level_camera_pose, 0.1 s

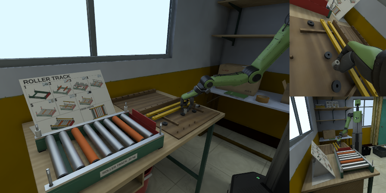R 287 412 914, 0 100 0, -98 0 19, 4, tips 15 34 124, 16 61 125, 7 43 70, -10 40 62. Base. Camera 445, 1 34 94, 100 -4 0
R572603479500600500402500519004t500500500i500500500m500500500r500500500 B500500500

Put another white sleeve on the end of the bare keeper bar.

R572603479500600500402500519000t501510497i501490497m500500497r500500498
